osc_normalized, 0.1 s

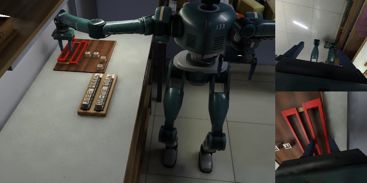R -5 -779 866, 1 0 -100, 6 -100 0, 43. L 398 121 1069, 0 0 -100, 0 -100 0, 110. Base. Camera 1467 -58 1790, -77 -16 -62, -19 98 -1

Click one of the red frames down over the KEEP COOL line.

[0.021, 0.015, 0.075, 0.000, 0.000, 0.000, 0.46, 0.000, 0.000, 0.000, 0.000, 0.000, 0.000, -1.00, 0.000, 0.000, 0.000]
